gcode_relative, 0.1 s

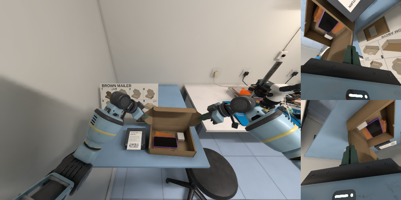R 561 -287 928, 32 49 -81, -85 53 -1, 2. L 579 30 930, 29 -49 -82, 88 48 2, 2. Base. Camera 171 0 1380, 78 0 -63, 0 -100 0

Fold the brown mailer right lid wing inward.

T1 G91 G1 X-3.6 Y1.7 Z-1.2 A0.0 B-0.7 C-3.9 S0.2
T2 G91 G1 X-3.7 Y-2.6 Z-0.3 A-0.1 B-0.9 C3.9 S0.9
